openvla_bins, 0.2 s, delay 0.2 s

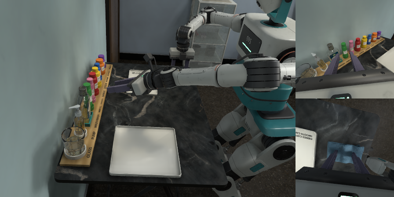R 174 -127 1427, -7 82 56, 100 1 10, 60. L -134 -47 999, -82 9 57, 46 -48 75, 44. Base. Camera 710, 7 -82 -56

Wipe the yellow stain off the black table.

130 103 110 128 128 128 120 128 128 128 128 128 128 87 128 128 128
